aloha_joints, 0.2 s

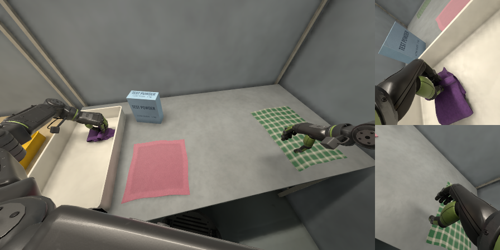R joints 35 79 -36 110 81 -56 1, 455 -357 972, 0 -1 -100, 90 44 0, 46, tips 15 16 124, 21 78 126, 4 77 125, -13 78 122, -28 80 109. L joints 62 69 -79 43 134 -74 -110, 447 562 864, 12 4 -99, -37 93 0, 2, tips 15 -30 124, 21 -47 124, 4 -46 125, -13 -47 122, -28 -49 109. Torso joints 449. Base. Head 10 49. Camera 99 15 1415, 65 12 -75, 18 -98 0
[1.075, 1.205, -1.375, 0.755, 2.343, -1.284, -1.927, 0.02, 0.015, -0.030, 0.124, 0.021, -0.047, 0.124, 0.004, -0.046, 0.125, -0.013, -0.047, 0.122, -0.028, -0.049, 0.109, 0.606, 1.376, -0.620, 1.922, 1.408, -0.976, 0.009, 0.48, 0.015, 0.016, 0.124, 0.021, 0.078, 0.126, 0.004, 0.077, 0.125, -0.013, 0.078, 0.122, -0.028, 0.080, 0.109, 0.449, 0.000, 0.000, 0.000, 0.181, 0.850]

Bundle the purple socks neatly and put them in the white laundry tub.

[1.075, 1.205, -1.375, 0.755, 2.343, -1.284, -1.927, 0.00, 0.017, -0.044, 0.120, 0.021, -0.056, 0.125, 0.004, -0.059, 0.126, -0.014, -0.065, 0.124, -0.031, -0.066, 0.111, 0.606, 1.376, -0.620, 1.922, 1.408, -0.976, 0.009, 0.49, 0.015, 0.016, 0.125, 0.021, 0.078, 0.126, 0.004, 0.077, 0.125, -0.013, 0.078, 0.122, -0.028, 0.080, 0.109, 0.449, 0.000, 0.000, 0.000, 0.178, 0.850]
